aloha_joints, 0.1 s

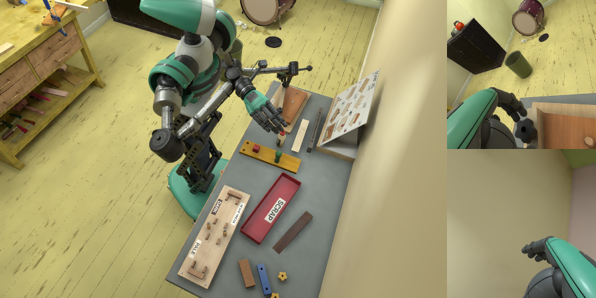R joints 83 66 -56 133 -163 103 -79, 479 -297 610, 81 -14 -57, 32 -71 63, 96, tips 15 -12 123, 21 106 124, 4 106 125, -13 107 122, -28 104 102. L joints 6 13 17 95 -27 -112 97, 332 479 92, 0 0 -100, 57 -82 0, 44, tips 14 -17 125, 23 -77 125, 6 -76 125, -10 -40 66, -21 -39 59. Torso joints 453. Base. Camera 593 -984 1375, -25 54 -81, 91 42 0
[0.097, 0.219, 0.289, 1.654, -0.473, -1.956, 1.694, 0.46, 0.014, -0.017, 0.125, 0.023, -0.077, 0.125, 0.006, -0.076, 0.125, -0.010, -0.040, 0.066, -0.021, -0.039, 0.059, 1.455, 1.157, -0.979, 2.330, -2.838, 1.806, -1.383, 1.00, 0.015, -0.012, 0.123, 0.021, 0.106, 0.124, 0.004, 0.106, 0.125, -0.013, 0.107, 0.122, -0.028, 0.104, 0.102, 0.453, 0.000, 0.000, 0.000]

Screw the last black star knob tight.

[0.093, 0.220, 0.288, 1.657, -0.470, -1.952, 1.689, 0.42, 0.014, -0.020, 0.125, 0.023, -0.075, 0.125, 0.007, -0.073, 0.125, -0.010, -0.040, 0.066, -0.020, -0.038, 0.059, 1.455, 1.157, -0.979, 2.330, -2.838, 1.807, -1.383, 1.00, 0.015, -0.012, 0.123, 0.021, 0.106, 0.124, 0.004, 0.106, 0.125, -0.013, 0.107, 0.122, -0.028, 0.104, 0.102, 0.453, 0.000, 0.000, 0.000]
